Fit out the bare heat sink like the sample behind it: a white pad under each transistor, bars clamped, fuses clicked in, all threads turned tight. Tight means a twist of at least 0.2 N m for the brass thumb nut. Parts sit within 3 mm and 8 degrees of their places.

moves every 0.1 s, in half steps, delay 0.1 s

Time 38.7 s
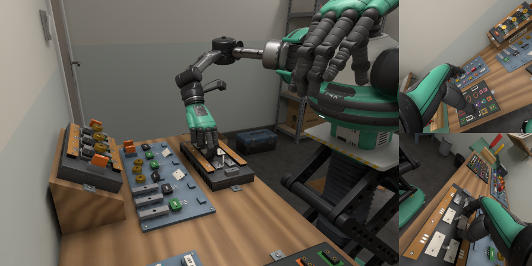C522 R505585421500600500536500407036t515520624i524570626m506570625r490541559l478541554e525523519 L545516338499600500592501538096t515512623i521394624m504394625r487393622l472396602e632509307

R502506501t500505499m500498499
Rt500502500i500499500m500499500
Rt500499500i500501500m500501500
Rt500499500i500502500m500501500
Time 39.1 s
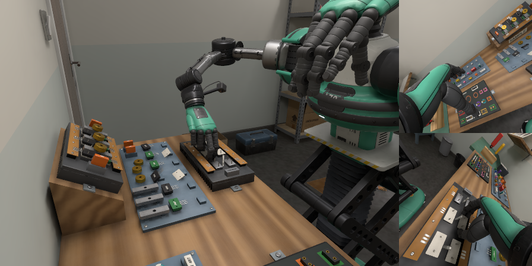C522 R505586421500600500536500407036t515519624i524570626m506571625r490541559l478541554e525523519 L545516338499600500592501538096t515512623i521394624m504394625r487393622l472396602e632509308

Rt500498500i500502500m500502500
Rt500498500i500503500m500503500
Rt500496500i500506500m500506500r500500501l500500501
Rt500498500r500499503l500498503
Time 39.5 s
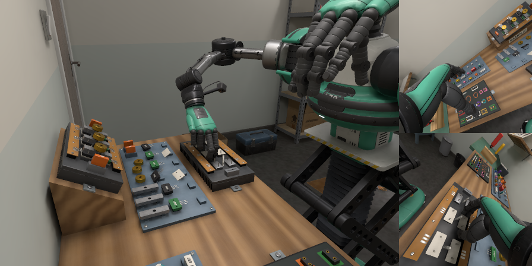C522 R505586421500600500536500407040t514517624i524572626m506573625r490541559l478541554e525523519 L545516338499600500592501538096t515512623i521394624m504394625r487393622l472396602e632509308

Rr500499505l500499504
Rl500500502
Rl501500502
Rt501501500r500500502
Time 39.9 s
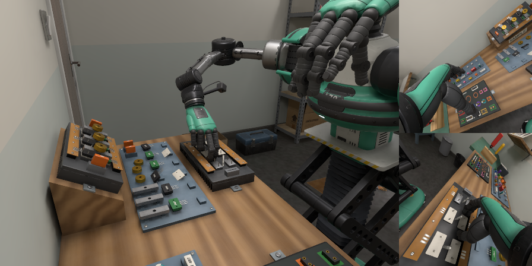C522 R505586421500600500536500407048t514515624i524578626m506578625r490540564l478540557e525523519 L545516338499600500592501538096t515512623i521394624m504394625r487393622l472396602e632509308

hold
Rl500500501
hold
R500498500l500499501
R500486500
R500472500
R500462500
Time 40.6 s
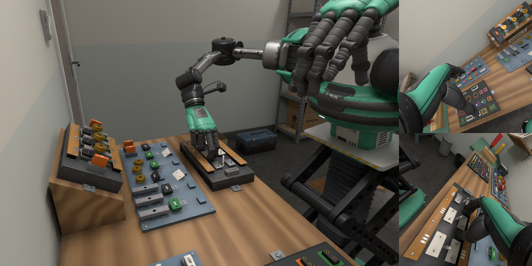C522 R505585421500600500536500407047t515516624i524578626m506578625r490540566l478539559e525523519 L545516338499600500592501538096t515512623i521394624m504394625r487393622l472396602e632509308

R500460500
R502468501
R500478500
R500490500
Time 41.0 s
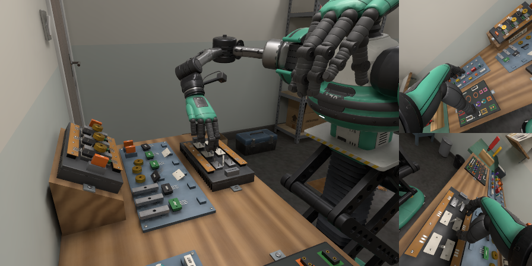C522 R505578421500600500536500407047t515516624i524578626m506578625r490540566l478539559e526521520 L545516338499600500592501538096t515512623i521394624m504394625r487393622l472396602e632509308

hold
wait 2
Rt500497501i499504501m500495498
Rt500489501i497513501m499480487
Rt500479500i495522500m499472472
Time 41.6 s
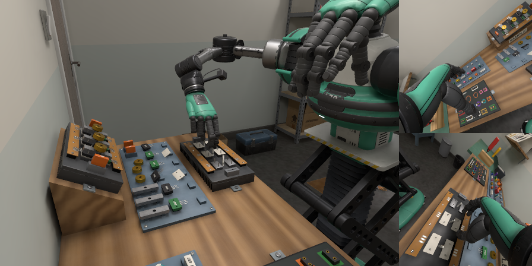C522 R505576421500600500536500407047t515515625i524579626m506577625r490540566l478539559e526521520 L545516338499600500592501538096t515512623i521394624m504394625r487393622l472396602e632509308

Rt500477498i494522497m500474459
Rt500482497i494514496m502485467
Rt500491498
Rm500498493
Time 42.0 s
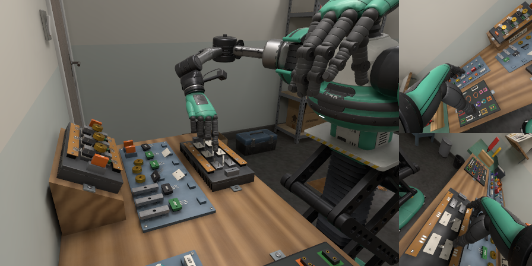C522 R505576421500600500536500407067t515491624i517601625m506545584r490540566l478539559e526521520 L545516338499600500592501538096t515512623i521394624m504394625r487393622l472396602e632509308

Rm500500495
hold
R499500502t500502501i500498500
R488500505500500497500t500508501i500493500e498494496
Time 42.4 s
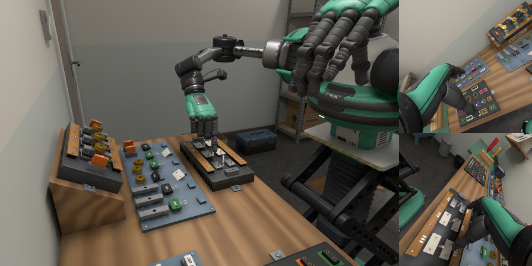C522 R505576421500600500536500407070t515488623i515601625m506543575r490540566l478539559e526521520 L545516338499600500592501538096t515512623i521394624m504394625r487393622l472396602e632509308

R474498509502500494500t500511501i500490500
R464498512504500493500t500514501
R460500513503500490500i500492499
R457500514503498490500t500505499i500489500
